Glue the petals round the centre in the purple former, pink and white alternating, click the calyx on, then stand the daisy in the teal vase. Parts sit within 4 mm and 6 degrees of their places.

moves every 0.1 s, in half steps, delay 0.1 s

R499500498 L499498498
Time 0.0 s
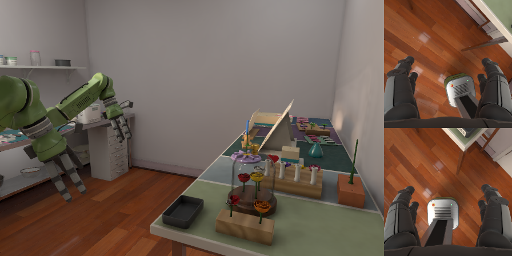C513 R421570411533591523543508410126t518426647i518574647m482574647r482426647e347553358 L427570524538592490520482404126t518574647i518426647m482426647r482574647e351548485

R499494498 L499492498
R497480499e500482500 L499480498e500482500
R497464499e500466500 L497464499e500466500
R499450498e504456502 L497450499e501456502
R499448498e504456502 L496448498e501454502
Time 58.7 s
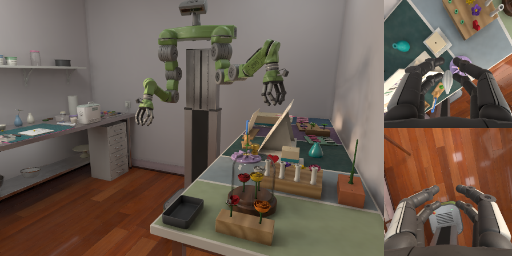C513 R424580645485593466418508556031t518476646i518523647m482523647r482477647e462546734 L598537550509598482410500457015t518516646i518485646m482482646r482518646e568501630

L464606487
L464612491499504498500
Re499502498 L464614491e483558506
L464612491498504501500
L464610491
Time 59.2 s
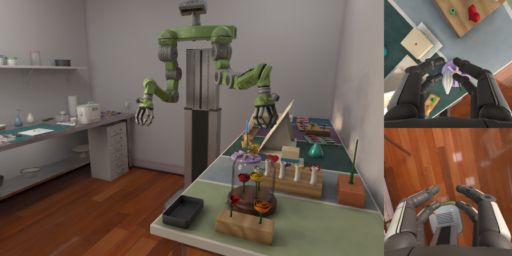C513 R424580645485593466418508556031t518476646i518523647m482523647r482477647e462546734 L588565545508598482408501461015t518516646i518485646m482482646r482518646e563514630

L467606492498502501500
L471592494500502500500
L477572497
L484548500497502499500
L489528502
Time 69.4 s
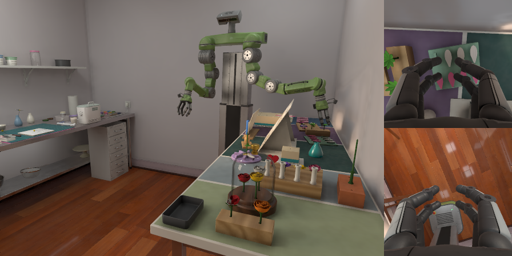C513 R484580734479593469429508570031t518476646i518523647m482523647r482477647e538545814 L715582648525596491464500407024t518520646i518480646m482480646r482520646e647525712

L545562489498480501500
L531540493497486499500
L517522497499492498500
L507508500499496498500
hold
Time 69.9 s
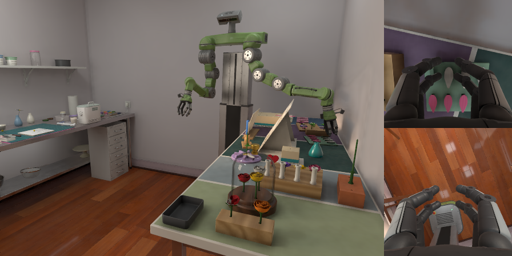C513 R484580734479593469429508570031t518476646i518523647m482523647r482477647e538545814 L725595645525597494478500402024t518520646i518480646m482480646r482520646e656520704

L499498503
hold
L499500503
L498504501
L497510502
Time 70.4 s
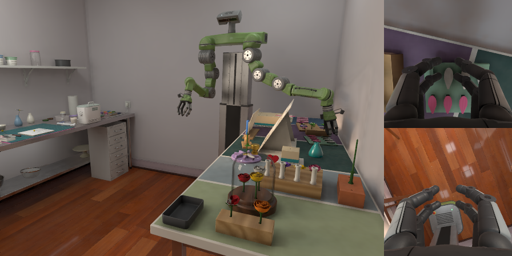C513 R484580734479593469429508570031t518476646i518523647m482523647r482477647e538545814 L725595645525597494478500402024t518520646i518480646m482480646r482520646e657520704

L496520500
L496526500500502500500
L497518499
L498510501
L499504503
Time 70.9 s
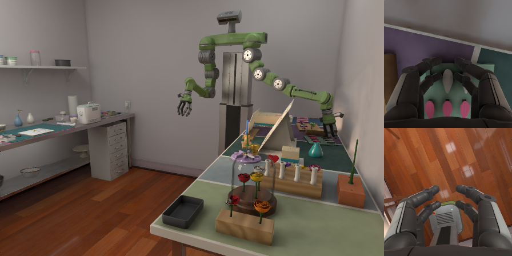C513 R484580734479593469429508570031t518476646i518523647m482523647r482477647e538545814 L724600645525597494477500403024t518520646i518480646m482480646r482520646e657520703

hold
hold
Lt500498500i500502500m500502500r500498500
Lt500499500
Lt500499500i500503500
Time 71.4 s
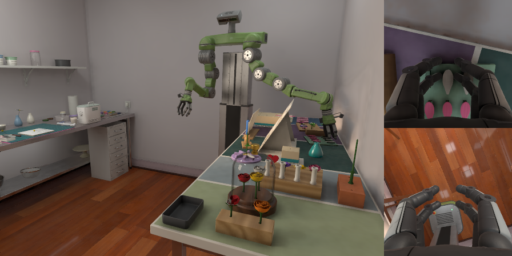C513 R484580734479593469429508570031t518476646i518523647m482523647r482477647e538545814 L724601645525597494477500403022t518519646i518481646m482480646r482519646e657520703

Lt500497500i500503500m500503500r500497500
Lt500499500m500502500
hold
Lt500499500i500501499m500502499
Lt500499500
Lr500498499
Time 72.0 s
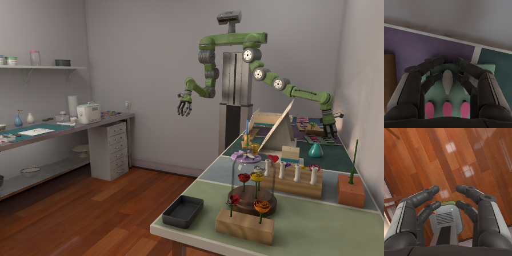C513 R484580734479593469429508570031t518476646i518523647m482523647r482477647e538545814 L724601645525597494477500403017t518517646i518484646m482482646r482518647e657520703

hold
hold
hold
L499492503
L499486503
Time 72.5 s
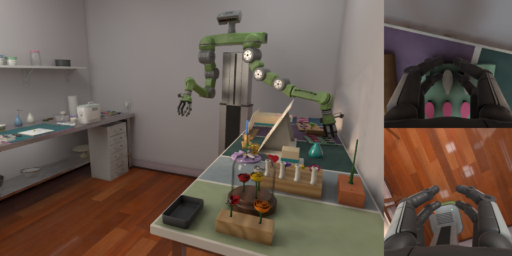C513 R484580734479593469429508570031t518476646i518523647m482523647r482477647e538545814 L724601645525597494477500403016t518517646i518485645m482482646r482518646e657520703

L498480504
L498476504
L495462503500502500500
L492444502500504500500
L486428504500506500500
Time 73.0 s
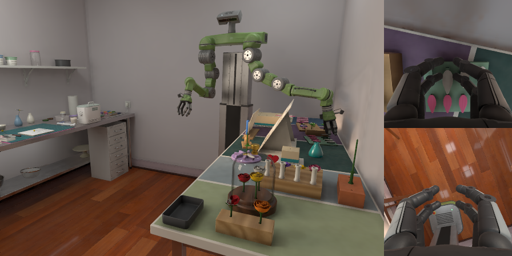C513 R484580734479593469429508570031t518476646i518523647m482523647r482477647e538545814 L724593645525597494476500403016t518517646i518485645m482482646r482518646e656520705

L481412504500508500500
L477398505502510499500
L474386504502512499500
L474380504502512499500e491474501
L474380504500512500500e496472498
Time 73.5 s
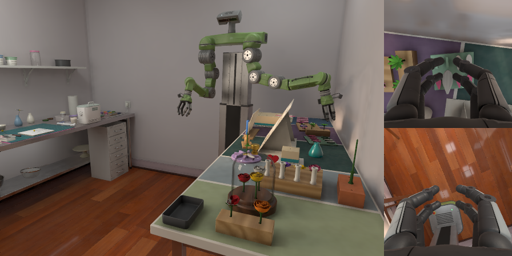C513 R484580734479593469429508570031t518476646i518523647m482523647r482477647e538545814 L718567645526596491468500405016t518517646i518485645m482482646r482518646e651517708

L476380503500512500500
L475382506503512501500
L469386507503514501500
L461396505502518499500
Re500502500 L444416508501528497500e473460514
